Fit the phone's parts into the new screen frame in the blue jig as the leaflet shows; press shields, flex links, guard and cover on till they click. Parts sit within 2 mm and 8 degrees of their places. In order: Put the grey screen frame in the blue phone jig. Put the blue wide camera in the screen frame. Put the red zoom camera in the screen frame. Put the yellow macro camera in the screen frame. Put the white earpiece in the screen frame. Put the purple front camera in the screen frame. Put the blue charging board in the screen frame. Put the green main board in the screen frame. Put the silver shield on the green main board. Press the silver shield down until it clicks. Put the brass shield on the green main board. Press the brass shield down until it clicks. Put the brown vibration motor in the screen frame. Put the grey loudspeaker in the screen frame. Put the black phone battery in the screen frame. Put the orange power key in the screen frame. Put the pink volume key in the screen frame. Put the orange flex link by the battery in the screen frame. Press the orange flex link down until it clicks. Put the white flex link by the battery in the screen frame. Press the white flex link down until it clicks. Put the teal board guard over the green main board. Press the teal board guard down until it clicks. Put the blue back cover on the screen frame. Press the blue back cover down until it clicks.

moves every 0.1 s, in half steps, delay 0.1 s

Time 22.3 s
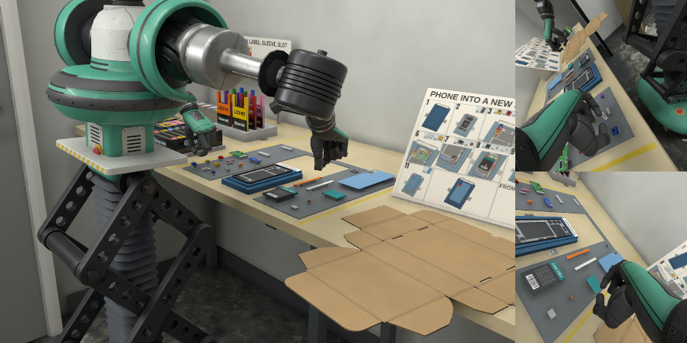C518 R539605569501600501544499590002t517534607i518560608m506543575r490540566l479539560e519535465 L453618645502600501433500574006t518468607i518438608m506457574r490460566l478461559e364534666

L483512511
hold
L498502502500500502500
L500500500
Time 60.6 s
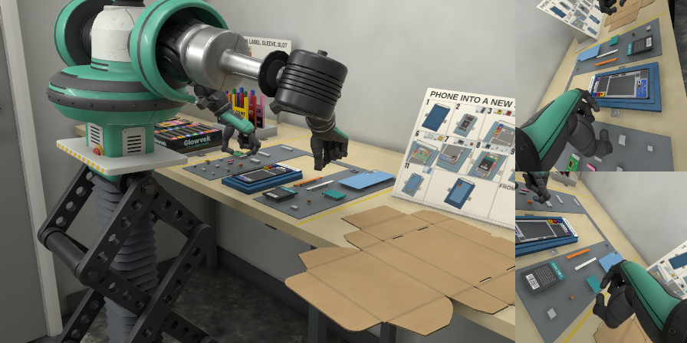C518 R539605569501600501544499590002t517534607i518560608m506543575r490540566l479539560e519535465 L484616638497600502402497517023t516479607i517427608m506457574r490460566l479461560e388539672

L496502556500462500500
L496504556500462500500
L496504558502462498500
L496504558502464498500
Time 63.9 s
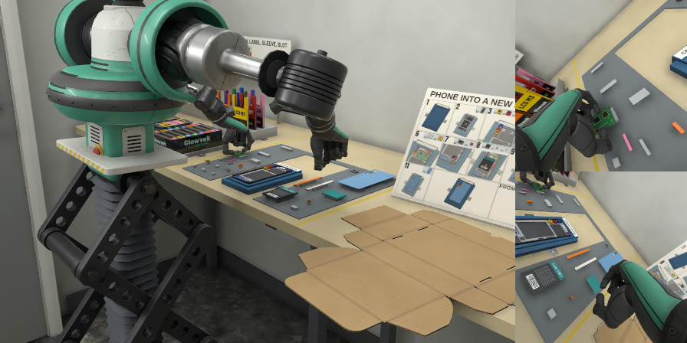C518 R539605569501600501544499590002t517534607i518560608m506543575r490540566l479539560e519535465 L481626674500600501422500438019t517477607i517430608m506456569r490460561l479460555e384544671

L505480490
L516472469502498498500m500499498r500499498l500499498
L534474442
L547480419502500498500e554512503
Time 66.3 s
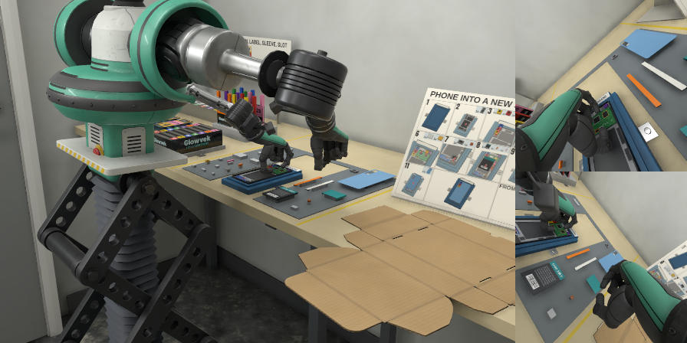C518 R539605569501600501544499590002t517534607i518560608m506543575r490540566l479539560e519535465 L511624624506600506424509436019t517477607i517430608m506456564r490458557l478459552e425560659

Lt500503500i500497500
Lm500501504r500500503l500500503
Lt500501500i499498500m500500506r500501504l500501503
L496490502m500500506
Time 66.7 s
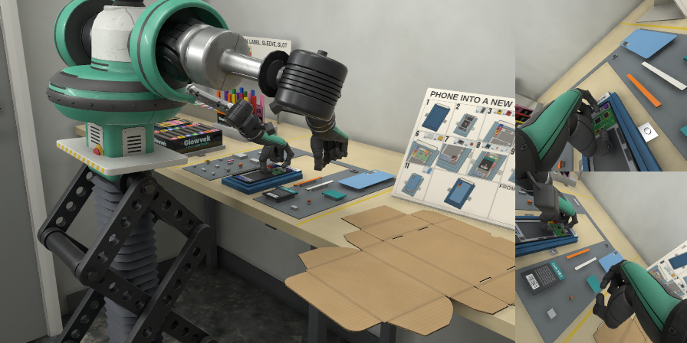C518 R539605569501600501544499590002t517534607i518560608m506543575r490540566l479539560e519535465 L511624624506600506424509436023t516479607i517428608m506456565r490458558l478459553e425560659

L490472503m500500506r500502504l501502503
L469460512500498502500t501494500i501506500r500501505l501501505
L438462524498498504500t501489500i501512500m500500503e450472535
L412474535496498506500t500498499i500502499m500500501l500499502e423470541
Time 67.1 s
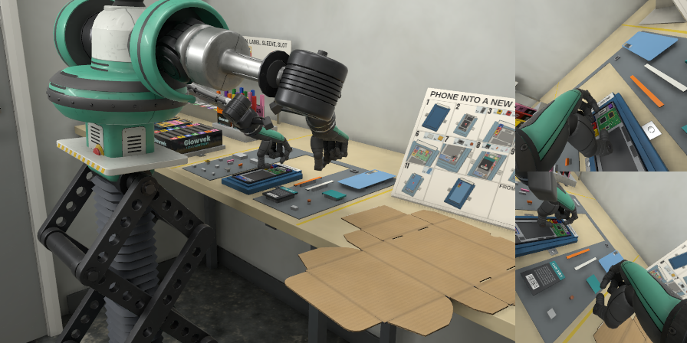C518 R539605569501600501544499590002t517534607i518560608m506543575r490540566l479539560e519535465 L508619625506600506424509436022t517479607i517428608m506456573r491461564l479461557e423558661

L399488540496498506500t500502500i500501500e407474538
L397502540496498506500t500499500i500504500e402478528
L399512538496496508500t500495500i500504500e398478522
L414518533496496506500t500496500i500505500e411480512
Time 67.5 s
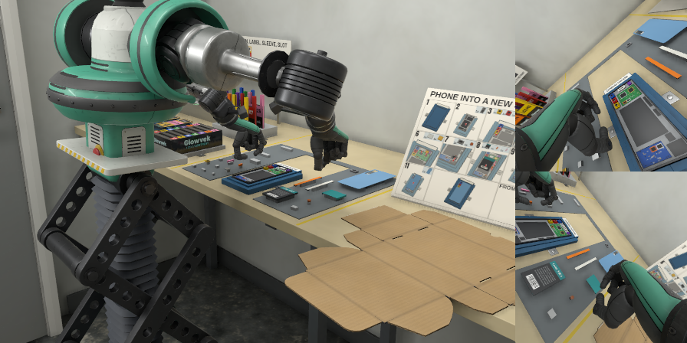C518 R539605569501600501544499590002t517534607i518560608m506543575r490540566l479539560e519535465 L486616633502600503425504434013t517474607i517435608m506456574r490460566l479461559e400552669

L434524524496498506500t500496500i500502500
L461522514
Lt500499500
Lt500500499i500503499m500500499r500499499l500500499
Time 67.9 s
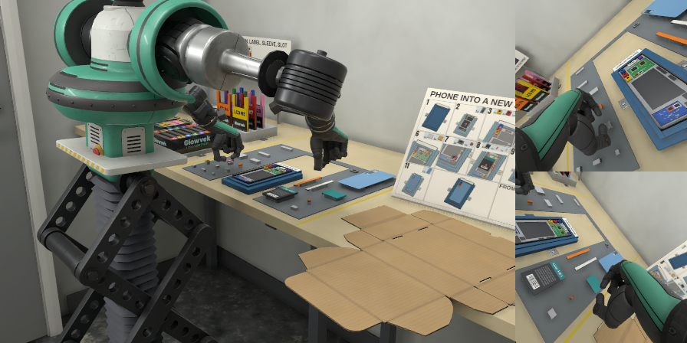C518 R538605569501600501544499590002t517534607i518560608m506543575r490540566l479539560e519535465 L475620637499600501426500433007t517469607i518438608m506456574r490460566l479461559e391550670

Li500501500m500500501r500499500l500501500
Lt500499499i500502499m500500501
L500508502t501499500i500499500m500500501l500500501
L500524502
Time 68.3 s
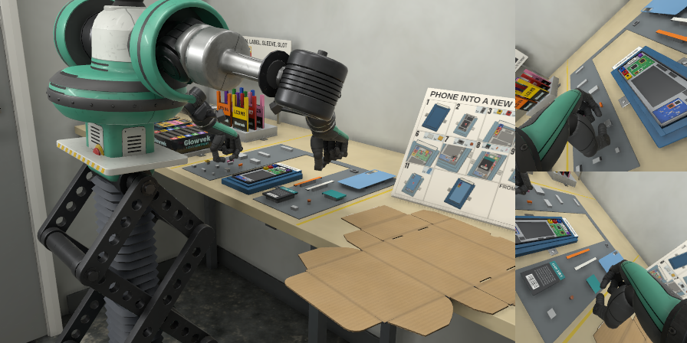C518 R539605569501600501544499590002t517534607i518560608m506543575r490540566l479539560e519535465 L475621637499600501426500433006t517469606i518439608m506457574r490459566l479461559e391550670

L500532500t500500501
L500526498
L500516498
hold
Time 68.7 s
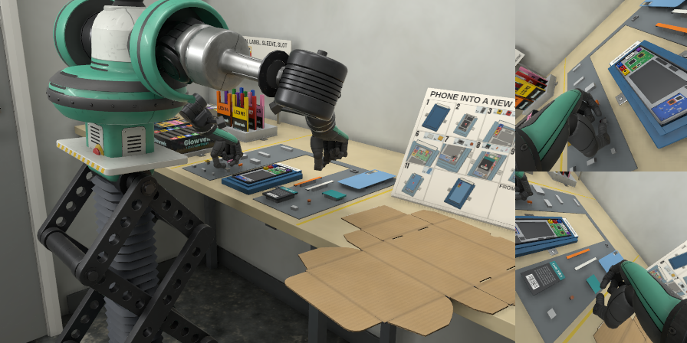C518 R539605569501600501544499590002t517534607i518560608m506543575r490540566l479539560e519535465 L475626637499600501426500433006t518468607i518438608m506457574r490459566l478461560e391552669

hold
hold
Lt500495500i500505501
hold
Li500505500
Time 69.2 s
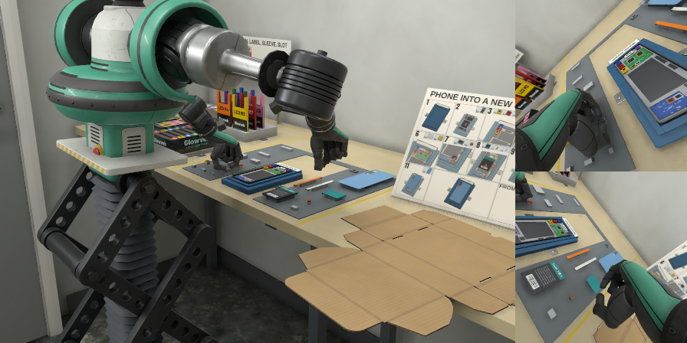C518 R539605569501600501544499590002t517534607i518560608m506543575r490540566l479539560e519535465 L475627637499600501426500433005t517467607i518439608m506457574r490459566l478461560e391553669

Lt500502499i500502499
Lt501499498i501504497m500500499r500500499l500500499
Lt501498497i501505497m500500497r500500497l501500497
Li501503498
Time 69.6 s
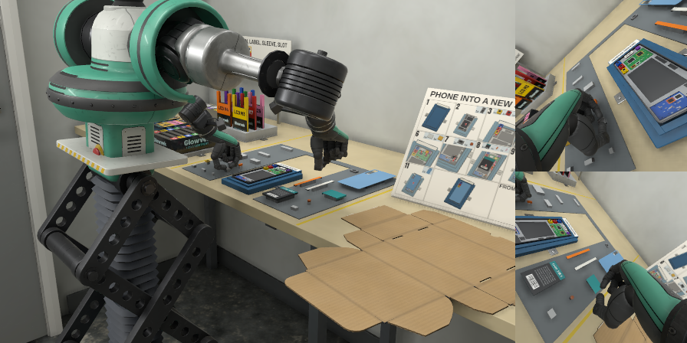C518 R539605569501600501544499590002t517534607i518560608m506543575r490540566l479539560e519535465 L475627637499600501426500433002t517466606i518442608m506457574r490459566l478461560e391552669

L500500500t500496498i501504498m500500497r500500497l501499497
Lm500500497r499500497l500500497
Lm500500497
Lm500500497r500500497l500500498
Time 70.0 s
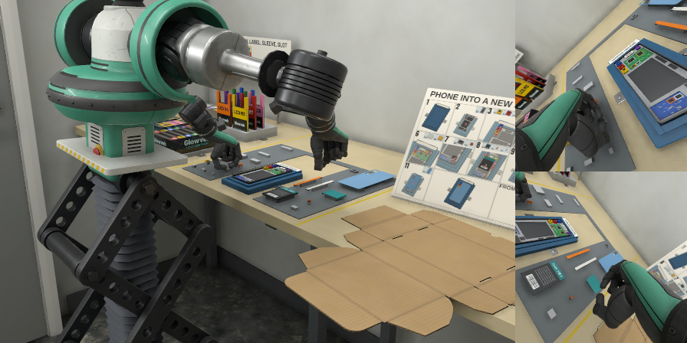C518 R539605569501600501544499590002t517534607i518560608m506543575r490540566l479539560e519535465 L475627637499600501426500433002t518466606i519442608m506457570r490459561l479460555e391553669

L504490498
L510476497500500498500m500500497r500499498l501499498
L531466492502500496500
L561468482504500494500e560506498
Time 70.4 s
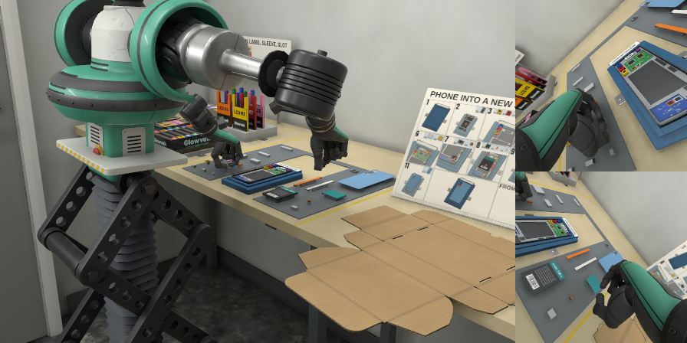C518 R539605569501600501544499590002t517534607i518560608m506543575r490540566l479539560e519535465 L475625636499600501426500433002t518466606i519442608m506457567r490459559l479460554e392552669

L586476475506500494500m500499498r500499499l500499499e587514489
L598486470506500494500e595520482
L598496470506500492500e594522474
L596504470506500492500
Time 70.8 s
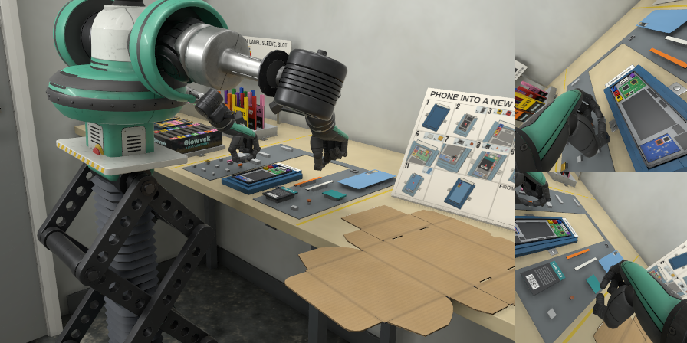C518 R539605569501600501544499590002t517534607i518560608m506543575r490540566l479539560e519535465 L494620632504600505426506433002t518466606i519442608m506456564r490458558l479459552e411556666

L584504475506500492500
L563508482504500494500
L539508488
L516504495
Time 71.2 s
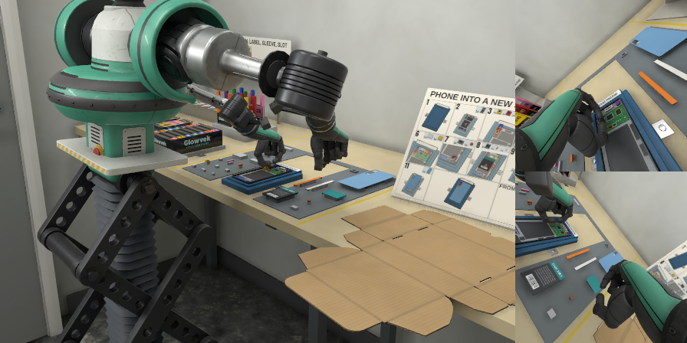C518 R539605569501600501544499590002t517534607i518560608m506543575r490540566l479539560e519535465 L508621628507599509426511433002t518466606i519442608m506456564r490458558l479459552e422559661

L504500498500500498500
hold
hold
L500508500502498500500
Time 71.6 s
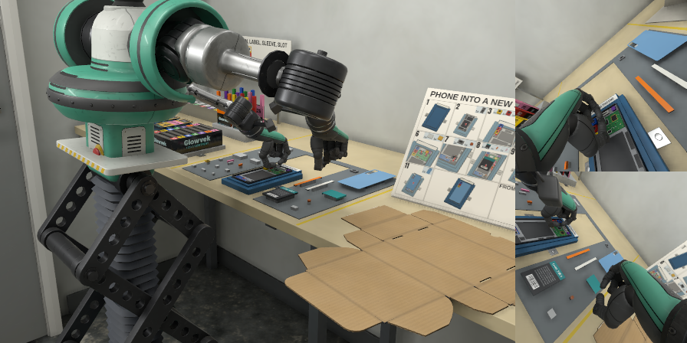C518 R539605569501600501544499590002t517534607i518560608m506543575r490540566l479539560e519535465 L511621627508599509426512433002t518466606i519442608m506456564r490458558l479459552e424560660

L500514500t500497499i500503499
L500514500500498500500t500499500i500501500
Lt500501500i500499500
Lt500502500i500498500
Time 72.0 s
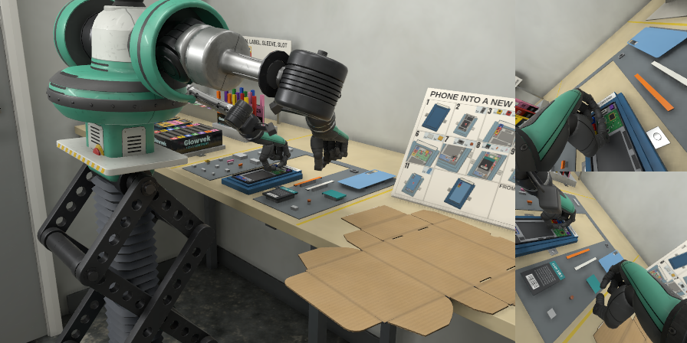C518 R539605569501600501544499590002t517534607i518560608m506543575r490540566l479539560e519535465 L511624627508599510427512433002t518466606i519442608m506456564r490458558l479459552e424561659

Lt500503500i500497500
Lt500501500i500496500m500501504r500500502l500501502
Lm500500506l500501504
L500498500i499499500m500500506r500502506l500501503
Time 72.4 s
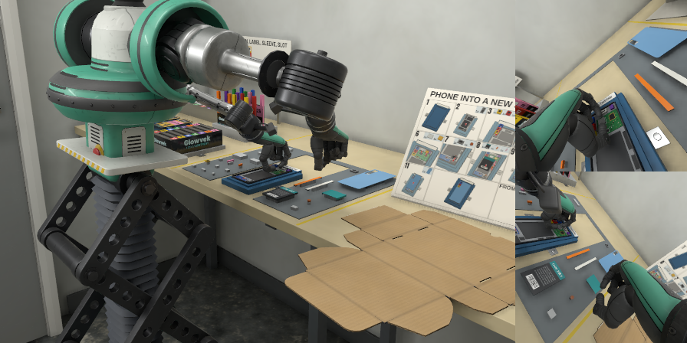C518 R539605569501600501544499590002t517534607i518560608m506543575r490540566l479539560e519535465 L511624627508599509427512432006t518468606i519439608m506456566r490458559l479459553e424561659

L502492502m500500506
L508486506498500504500t500502500i499498500r500501505l500500502
L515490515494500508500r500500502
L519498519491500509500t500502500m500500501r500500502e510484503
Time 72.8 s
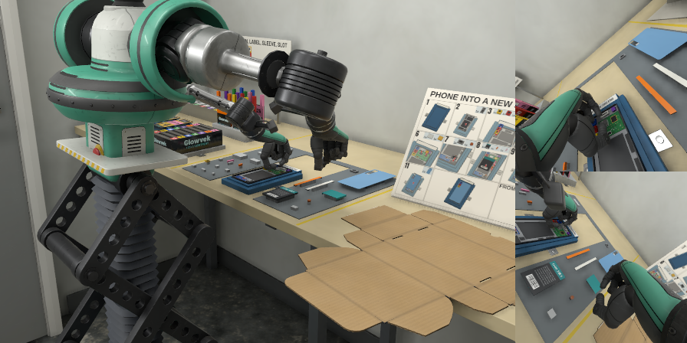C518 R539605569501600501544499590002t517534607i518560608m506543575r490540566l479539560e519535465 L512622628507599508427511432007t518469606i518437608m507456573r490460565l478460556e424560659

L513506515494500508500m500500501l500500502
L506508506
L500510498l501501502
L500510498
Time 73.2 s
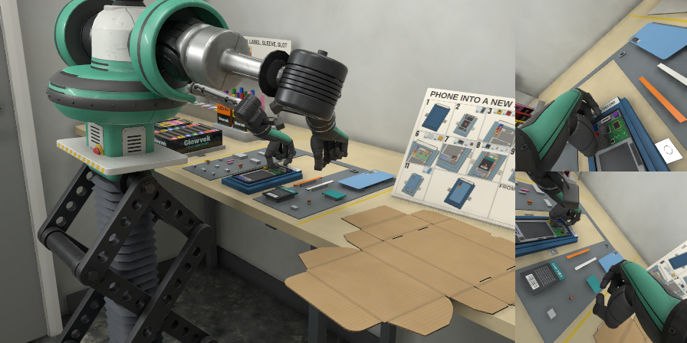C518 R539605569501600501544499590002t517534607i518560608m506543575r490540566l479539560e519535465 L514623630502600505427505432009t518470606i518436608m507456574r490460566l478460559e426558659

L500512500
L500514500
L500514502t501501502
Lt501502503
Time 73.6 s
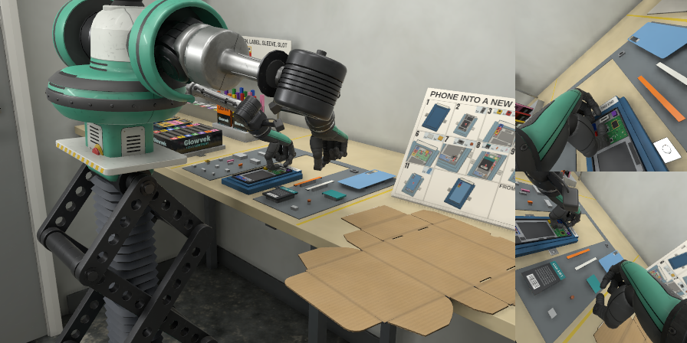C518 R538605568501600501544499590002t517534607i518560608m506543575r490540566l479539560e519535465 L514624630503600504427505432008t517469604i518436608m507456574r490460566l479461560e426559659

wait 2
L496492504t501503504
L488472507t501500503i500502500
L459460521500500500500t500499500i500503499
L428460536t500495497i501505498m500500497r500500497l500500497e431470542
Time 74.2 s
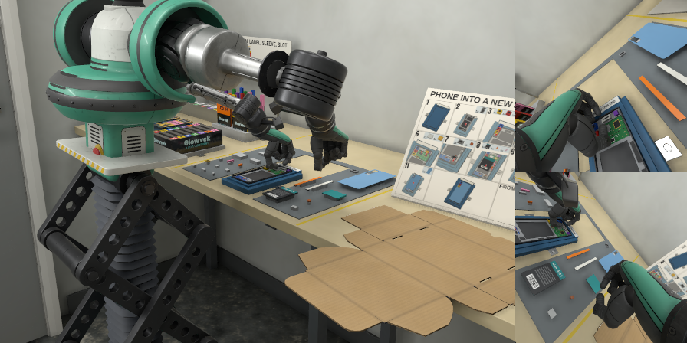C518 R539605569501600501544499590002t517534607i518560608m506543575r490540566l479539560e519535465 L512621631502600504427505432009t518470608i518437608m507456574r490460566l479461560e422557662

L405472546498500502500t500498499i500501500m499500500r499500500l500501500e409468544
L399482548m500500501r500500501l500500501e397470538
L399494550m500500502e390470529
L401498548498500502500
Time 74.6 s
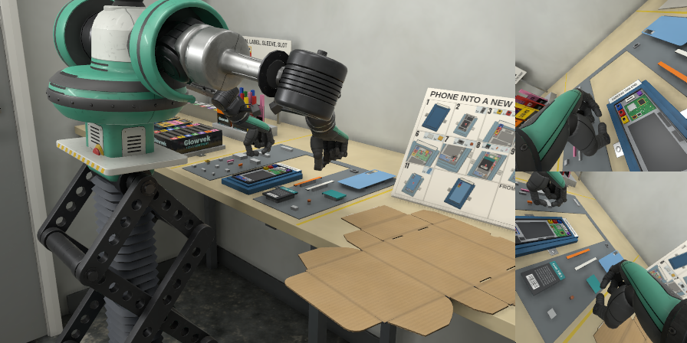C518 R539605569501600501544499590002t517534607i518560608m506543575r490540566l479539560e519535465 L496616638502600504427504432005t518468606i518439608m506457573r490460566l479461559e408552668

L401504548498500504500
L399508548498502504500
L401512548
L405516546498500502500
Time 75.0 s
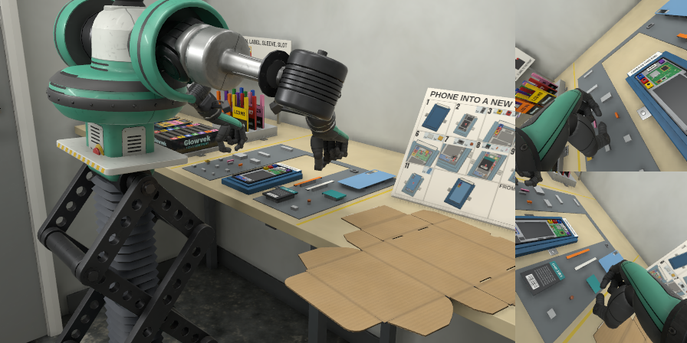C518 R539605569501600501544499590002t517534607i518560608m506543575r490540566l479539560e519535465 L475616648500600502426502432006t518468606i518438608m506457574r490460566l479461560e384546670

L424520537
L448520527
L473512512
hold
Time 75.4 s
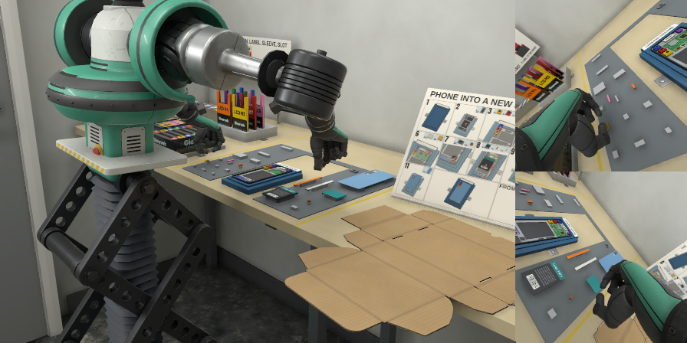C518 R538605569501600501544499590002t517534607i518560608m506543575r490540566l479539560e519535465 L459620656500600501426501432006t518468606i518438608m506457574r490460566l479461560e366539666

hold
hold
L500516500
L502532502
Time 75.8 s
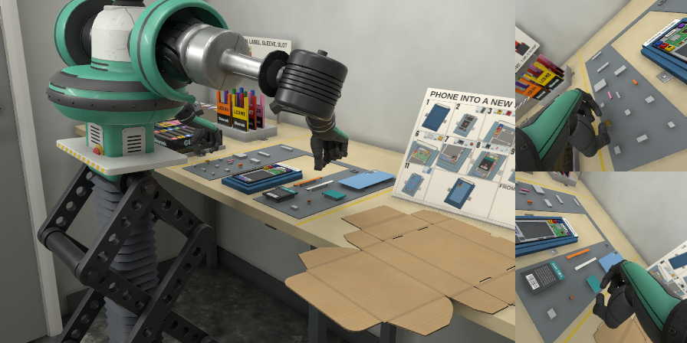C518 R539605569501600501544499590002t517534607i518560608m506543575r490540566l479539560e519535465 L458621656500600501426501432006t518468606i518438608m506457574r490460566l479461560e366540666

L502534500
L502522500
L498510500
hold
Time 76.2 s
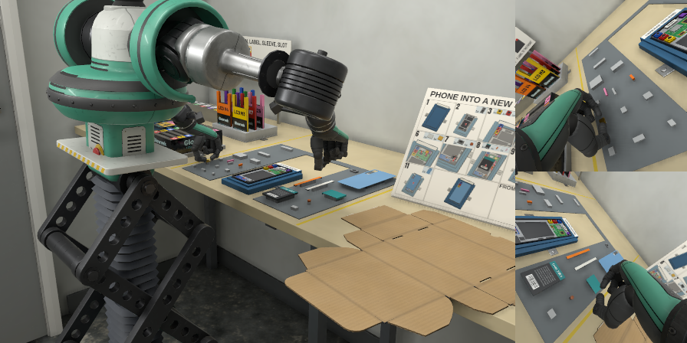C518 R539605569501600501544499590002t517534607i518560608m506543575r490540566l479539560e519535465 L458626656500600501426501432006t518468606i518438608m506457574r490460566l479461560e368542666

L500500500
Lt500497500i501503500
Lt500495500i501505500
Li501505500
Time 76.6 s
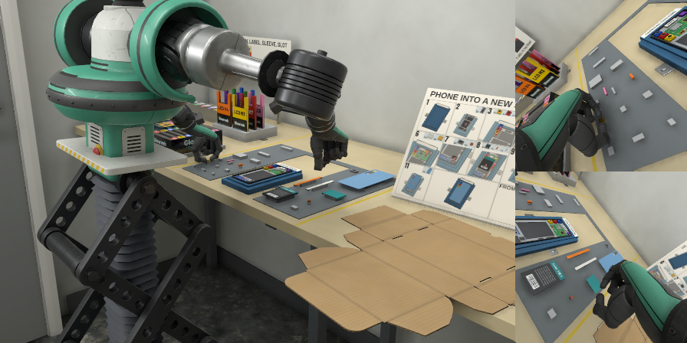C518 R539605569501600501544499590002t517534607i518560608m506543575r490540566l479539560e519535465 L458627656500600501426501432002t518465606i519441608m506457574r490460566l479461560e368542666

Li500505500
Lt500500499i500502498r500500499l500500499
Lt500498498i500504497m500500497r500500497l500500497
Lt501497497
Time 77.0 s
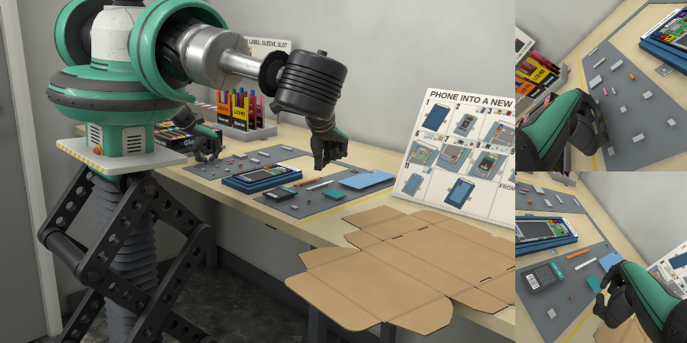C518 R539605569501600501544499590002t517534607i518560608m506543575r490540566l479539560e519535465 L458627656500600501426501432002t517466607i518442608m506457574r490460566l479461559e368542666

Lt501495497i501504498m500500497r500500497l501500497
Lm500500497r500500497l501499498
Lm500500497l501499498
Lt500496498m500500497r500500497l500500498
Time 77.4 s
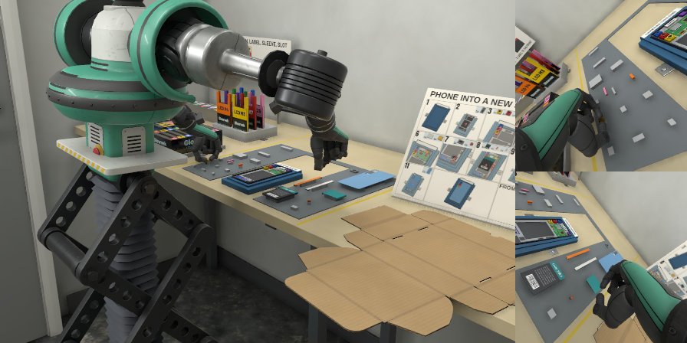C518 R539605569501600501544499590002t517534607i518560608m506543575r490540566l479539560e519535465 L458627656500600501426501432002t518466606i519442608m506456570r491460562l479460556e368542666

L502496500
L508484495m500500497r499499498l500500498
L521470485
L550468467502500498500e547512515
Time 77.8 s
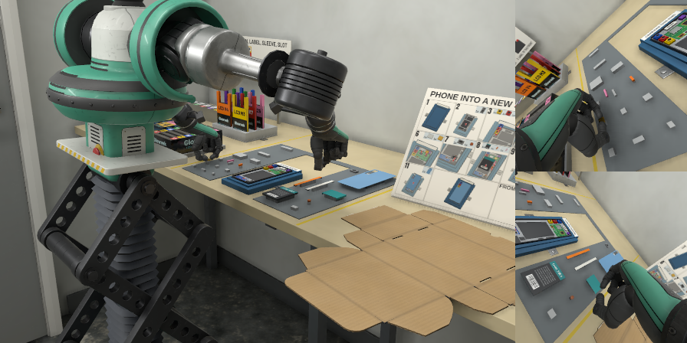C518 R539605569501600501544499590002t517534607i518560608m506543575r490540566l479539560e519535465 L459625655500600501426501432002t518466606i519442608m507456566r490460559l479460553e368542666

L577474453504500496500m500499498r500499499l500499499e583528519
L594482444506500494500e603544515
L596490440506500494500e610546507
L594494440504500494500r500499499
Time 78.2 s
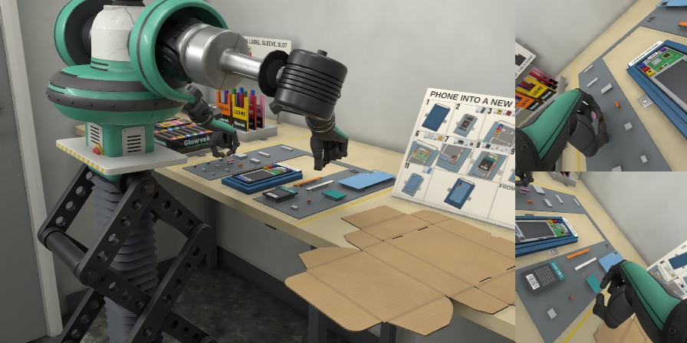C518 R539605569501600500544499590002t517534607i518560608m506543575r490540566l479539560e519535465 L475620646503600504426505432002t518466606i519442608m507455564r490459558l478459552e382547669

L594496440504502494500
L594498440504502492500
L596500440506500492500e608534467
L594504440506500494500e607528461
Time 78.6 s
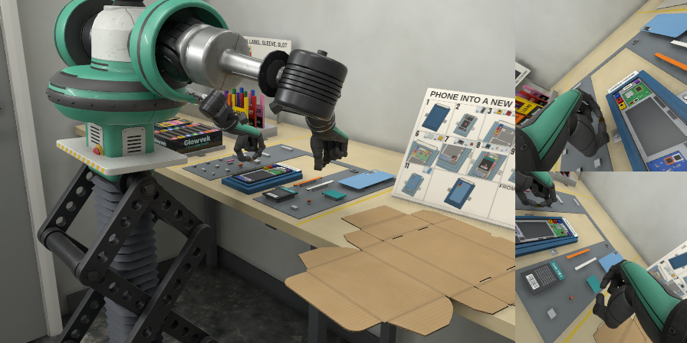C518 R539605569501600500544499590002t517534607i518560608m506543575r490540566l479539560e519535465 L495620634507599508426510433002t518466606i519442608m507455564r490458558l478459552e405556667

L592506442506500494500e597524454
L575508453504500494500e573522458
L552508465502500494500e550514467
L525506484
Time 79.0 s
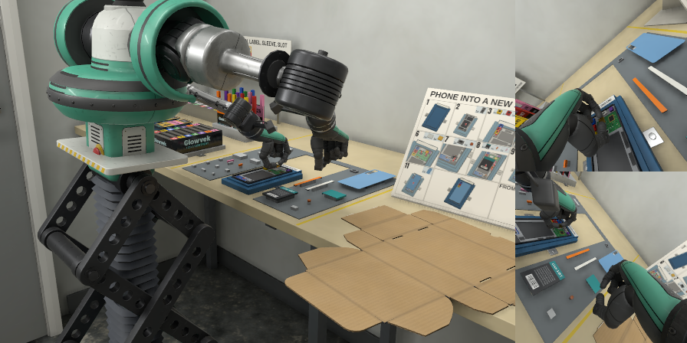C518 R539605569501600501544499590002t517534607i518560608m506543575r490540566l479539560e519535465 L512621624510599511427515434002t518466606i519442608m507455564r490458558l478459552e425561658

L508502495
hold
hold
L500506500
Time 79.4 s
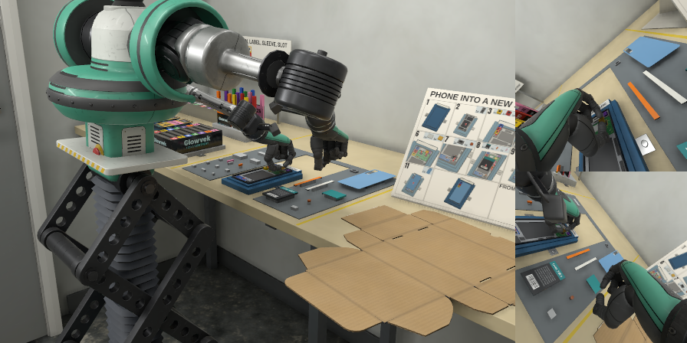C518 R539605569501600501544499590002t517534607i518560608m506543575r490540566l479539560e519535465 L514622623511599512427516434002t518466606i519442608m507455564r490458558l478459552e428562656

L500512500t500497499i500503499
L498512500t500499500i500501500
Lt500501500i500499500
Lt500502500i500498500
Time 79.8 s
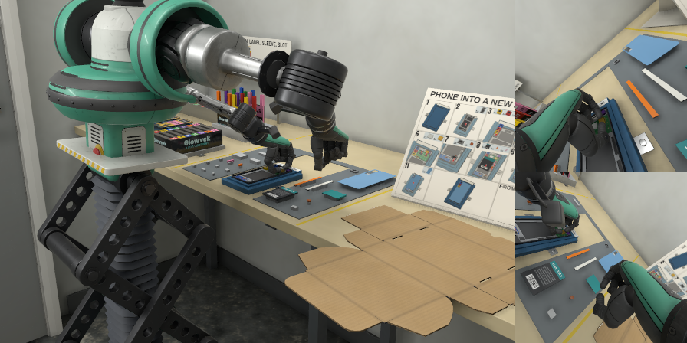C518 R539605569501600501544499590002t517534607i518560608m506543575r490540566l479539560e519535465 L514624623511599512427516434002t518466606i518442608m507455564r490458558l478459552e428563656

L500500500t500503500i500497500
Lt500501500i500497500m500501504r500501502l500501502
Lm500500506r500503503l501502503
Lm500500506r500503504l500501505
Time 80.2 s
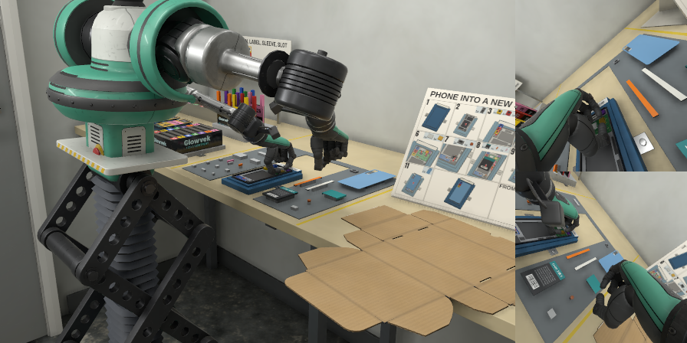C518 R539605569501600501544499590002t517534607i518560608m506543575r490540566l479539560e519535465 L514624623511599511427516434006t518468606i518439608m507456568r490459559l478460554e428563656

Li499499500m500500506r500502503
Lr500500502l500500503
Lr500500502
L500498500l501500501
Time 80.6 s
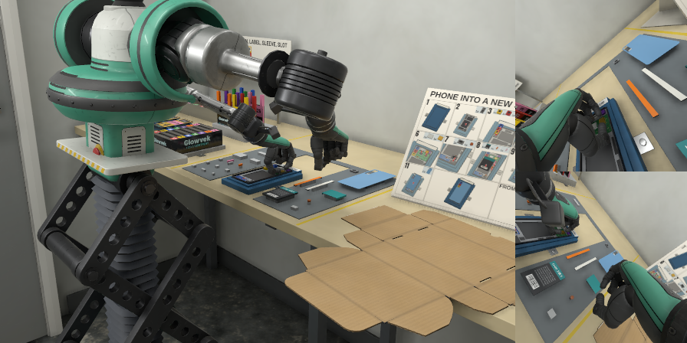C518 R539605569501600501544499590002t517534607i518560608m506543575r490540566l479539560e519535465 L514624623511599511427516434006t518468606i518438608m507456573r490461563l478461558e428563656

L504492502500502502500r500500502l501500501
L510484507496502506500t500503500i500498499r500499501
L517490515491500511500m500500501r500499501l500500501
L519500519487500515500r500499501
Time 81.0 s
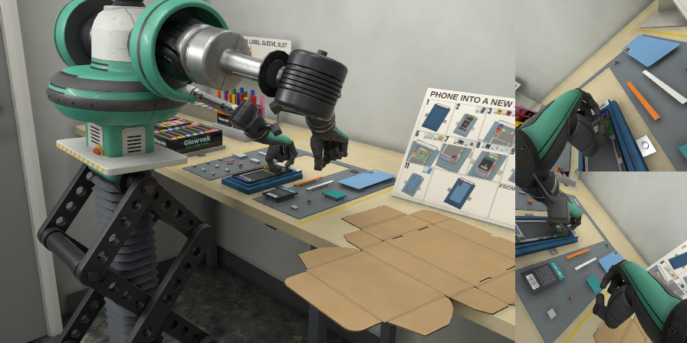C518 R539605569501600501544499590002t517534607i518560608m506543575r490540566l479539560e519535465 L515622623508599509426513434008t517469606i518437608m507456573r490461565l479461559e428562656

L515506513i500499500
L506506504496500504500
L500508500r500500501
L500510498
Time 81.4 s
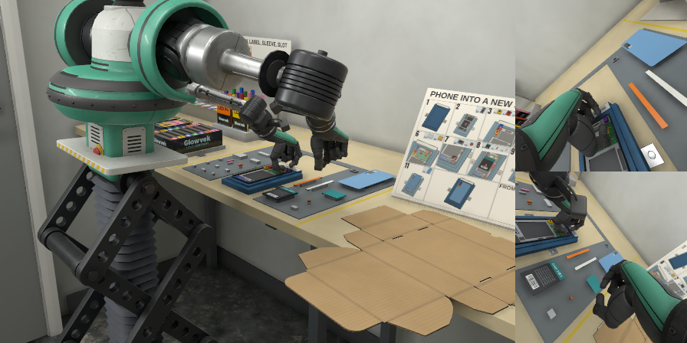C518 R539605569501600501544499590002t517534607i518560608m506543575r490540566l479539560e519535465 L517623626502600504426504433010t518470606i518435607m507456574r490460565l479461559e429561656

L500512500
L498514500
hold
L500512502t501501502
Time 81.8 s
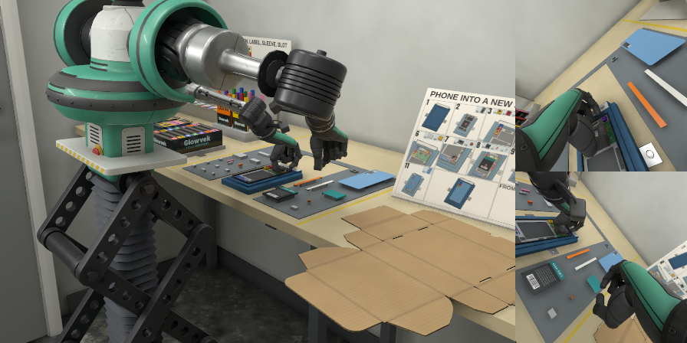C518 R538605568501600501544499590002t517534607i518560608m506543575r490540566l479539560e519535465 L517624625503600504426505433009t517469605i518435607m507456574r490460566l479461559e429562656

Lt501502503
hold
R500502502498502500500 L500508502
R494510502498512500500 L498492504t502503504
R484520503500524500500 L491474509500502500500t501500503i500502501
